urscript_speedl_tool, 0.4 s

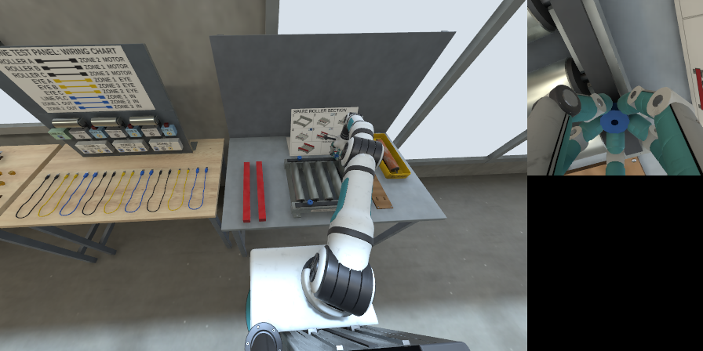R 443 784 738, 0 100 0, 95 0 31, 21, tips 0 -18 146, 17 -6 146, 11 14 146, -11 15 147, -18 -5 146. Base. Camera 886, 0 80 60, 100 0 0

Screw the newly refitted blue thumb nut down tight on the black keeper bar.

speedl(in_tool([-0.001, 0.000, 0.000, -0.01, 0.00, 2.00]), a=5)
rq_move(245)
set_thumb([0.000, 0.000, 0.000])
set_index([0.000, 0.000, 0.000])
set_middle([0.000, 0.000, 0.000])
set_ring([0.000, 0.000, 0.000])
set_little([0.000, 0.000, 0.000])
set_base([0.000, 0.000, 0.000])
